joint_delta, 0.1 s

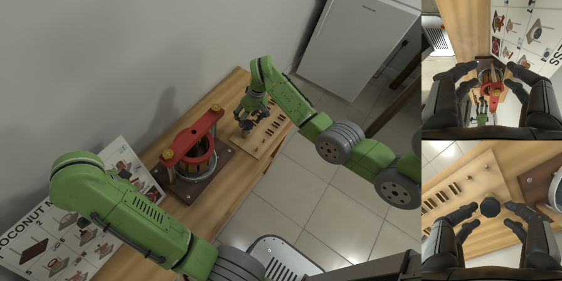R joints 13 -6 69 39 135 128 58, 525 -299 124, 0 0 -100, 44 90 0, 47, tips 19 -31 147, 18 31 146, -18 31 147, -18 -31 147. L joints 11 5 81 33 133 153 -67, 571 221 294, 11 -26 -96, 99 2 11, 50, tips 19 33 146, 18 -33 146, -18 -34 146, -18 33 146. Torso joints 733. Base. Camera 293 300 928, 30 -45 -84, -78 -62 5

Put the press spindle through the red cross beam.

R501501461511527452499499t500500500i500500500m500500500r500500500 L499501500499499500499501t500500500i500500500m500500500r500500500 B500500500
